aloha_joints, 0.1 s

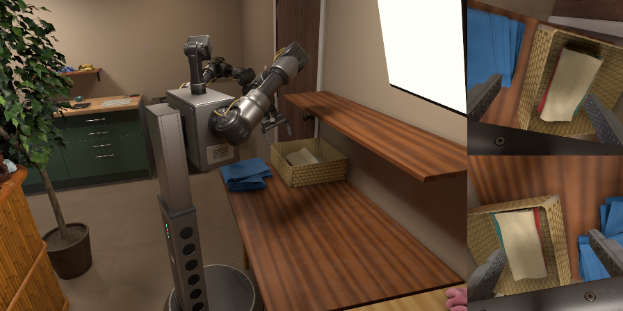R joints 124 -6 -112 119 -67 5 137, 441 -21 289, 32 -9 -94, -91 25 -34, 103. L joints 114 39 -107 125 -71 -5 70, 510 226 288, 32 -9 -94, 91 -25 34, 103. Torso joints 796. Base. Camera -401 -1183 822, 41 82 -40, 88 -47 -6
[1.981, 0.678, -1.866, 2.179, -1.240, -0.079, 1.221, 0.94, 2.169, -0.100, -1.948, 2.081, -1.166, 0.090, 2.387, 0.93, 0.796, 0.000, 0.000, 0.000]

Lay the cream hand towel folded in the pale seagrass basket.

[2.084, 0.683, -1.911, 2.244, -1.242, 0.034, 1.293, 1.00, 2.206, -0.071, -1.884, 2.129, -1.156, 0.175, 2.414, 1.00, 0.796, 0.000, 0.000, 0.000]
